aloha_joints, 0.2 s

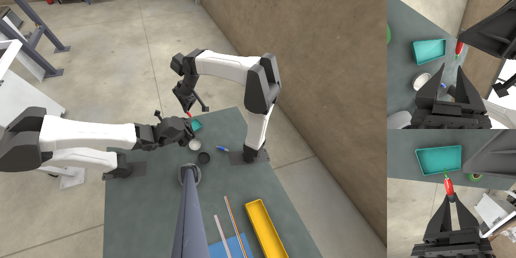R joints 42 19 86 63 74 6, 296 -17 107, -3 33 -94, -61 74 28, 14. L joints 77 -17 146 0 108 -86, 227 -14 106, 46 -65 -60, 20 -59 78, 30. Camera -95 -7 627, 48 -5 -88, -11 -99 0
[1.346, -0.292, 2.545, 0.004, 1.876, -1.505, 0.40, 0.740, 0.334, 1.504, 1.093, 1.299, 0.102, 0.18]

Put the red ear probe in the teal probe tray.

[1.349, -0.466, 2.588, 0.174, 1.908, -1.410, 0.40, 0.785, 0.359, 1.471, 1.153, 1.322, -0.096, 0.13]
